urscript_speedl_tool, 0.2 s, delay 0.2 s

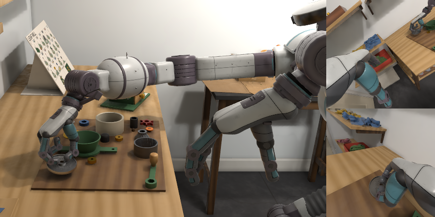R -272 621 1090, 18 95 -24, -80 0 -60, 5, tips 24 40 134, 27 75 136, 8 56 78. L 145 376 652, 0 100 0, 100 0 4, 119, tips 21 13 152, 30 -130 154, 6 -130 154. Base. Camera 665, 2 37 93, 100 -5 0

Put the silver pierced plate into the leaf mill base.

speedl(in_tool([-0.082, -0.115, -0.104, -0.01, 0.05, 0.00]), a=5) # right
rq_move(255) # right
set_thumb([0.000, 0.005, 0.000]) # right
set_index([0.000, 0.000, 0.000]) # right
set_middle([0.000, 0.000, 0.000]) # right
speedl(in_tool([0.000, 0.000, 0.000, 0.00, 0.00, 0.00]), a=5) # left
rq_move(0) # left
set_thumb([0.000, 0.000, 0.000]) # left
set_index([0.000, 0.000, 0.000]) # left
set_middle([0.000, 0.000, 0.000]) # left
set_base([0.000, 0.000, 0.00])
